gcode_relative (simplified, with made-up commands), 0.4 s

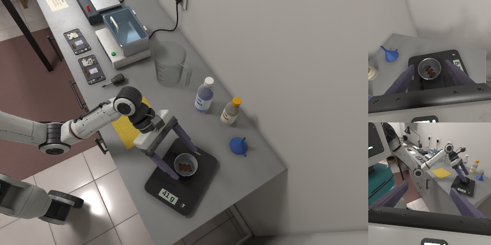R 392 -30 1106, -22 88 -41, 98 20 -10, 128. L 602 355 932, 70 -23 -68, -32 -95 0, 95. Camera 600 127 1636, -4 46 -89, 97 25 8

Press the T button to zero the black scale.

T2 G91 G1 X12.4 Y-60.5 Z7.4 A0.1 B-0.2 C-5.8 S95.1
